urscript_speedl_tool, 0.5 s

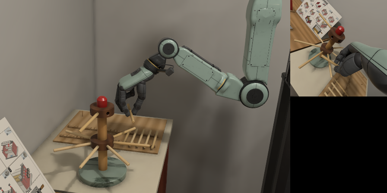R -35 503 1144, -2 100 0, -98 -2 -17, 4, tips 20 45 148, 31 68 150, 8 68 150, -13 51 67. Camera 712, 1 36 93, 100 -3 0

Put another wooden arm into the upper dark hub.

speedl(in_tool([0.210, 0.012, -0.075, -0.02, 0.01, -0.41]), a=5)
rq_move(255)
set_thumb([0.000, 0.000, 0.000])
set_index([0.000, 0.000, 0.000])
set_middle([0.000, 0.000, 0.000])
set_ring([0.000, 0.000, 0.000])
